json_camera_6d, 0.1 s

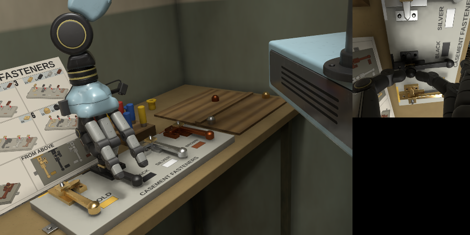R -168 90 772, 15 94 30, 66 13 -74, 19, tips 0 -23 158, 30 114 165, 0 19 160, -30 115 165. Base. Camera 401, -11 -93 -35
{"arm": {"position": [-0.168, 0.090, 0.772], "rotation": [0.732, -0.313, 0.605, 0.664, 0.131, -0.736], "gripper": 0.019, "thumb": [0.000, -0.023, 0.158], "index": [0.030, 0.114, 0.165], "middle": [0.000, 0.019, 0.160], "ring": [-0.030, 0.115, 0.165]}, "base": [0.000, 0.000, 0.000]}

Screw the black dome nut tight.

{"arm": {"position": [-0.167, 0.090, 0.773], "rotation": [0.960, -0.190, 0.207, 0.252, 0.255, -0.934], "gripper": 0.004, "thumb": [0.000, -0.018, 0.155], "index": [0.030, 0.109, 0.169], "middle": [0.000, 0.011, 0.157], "ring": [-0.030, 0.112, 0.167]}, "base": [0.000, 0.000, 0.000]}
